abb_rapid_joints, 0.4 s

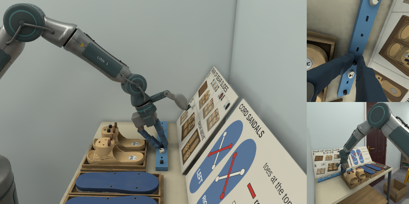R joints 21 34 95 -14 27 116, 654 -268 25, 34 -24 -91, 74 -53 42, 12. Torso joints 44. Base. Camera 111 -1013 517, 52 78 -34, 83 -56 0
MoveAbsJ [21.0,34.2,95.5,-13.6,26.6,115.7], vmax, fine, tool0;
g_MoveTo 12.1;
Set_torso [44.0];
Set_base [0.0,0.0,0.0];

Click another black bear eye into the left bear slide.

MoveAbsJ [21.1,34.2,95.9,-13.8,25.8,116.0], vmax, fine, tool0;
g_MoveTo 7.1;
Set_base [-0.2,0.0,0.0];
